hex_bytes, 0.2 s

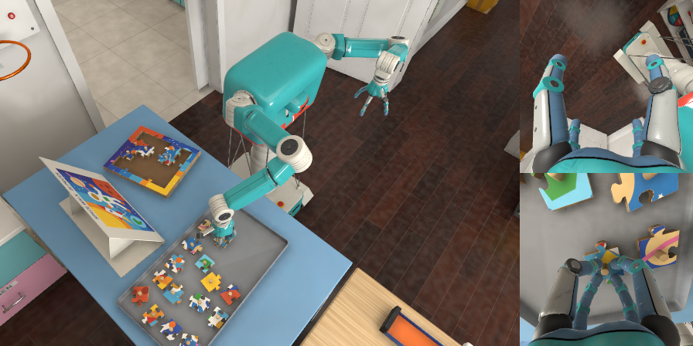R -76 1243 585, -1 100 0, 15 0 99, 20, tips 0 -16 123, 17 0 123, 0 17 123, -17 0 123. L 517 1066 1120, 0 100 0, -65 0 -76, 126, tips 0 73 123, 73 0 123, 0 -73 123, -73 0 123. Base. Camera 1277, 4 82 58, 100 -5 0

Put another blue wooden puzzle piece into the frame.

800801813800800800E8280082D8017C88008028007D580282B800802800800800800800800000800800800800800800800800800800800800800800800
